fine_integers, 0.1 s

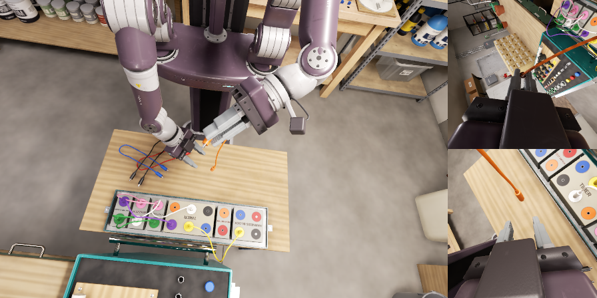R 411 -12 139, 14 57 -81, 91 -40 -12, 44. L 501 32 492, 51 -74 -44, 16 58 -80, 11. Base. Camera 706 28 873, -42 6 -90, -8 99 11
41063,-1163,13852,-22439,-13952,-6116,4355,50146,3225,49183,-1361,22733,-12204,1146,0,0,0

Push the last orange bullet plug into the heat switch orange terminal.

40603,833,14441,-24475,-11517,-4796,4355,50121,3290,49199,-1361,22728,-12211,0,-1,1,2
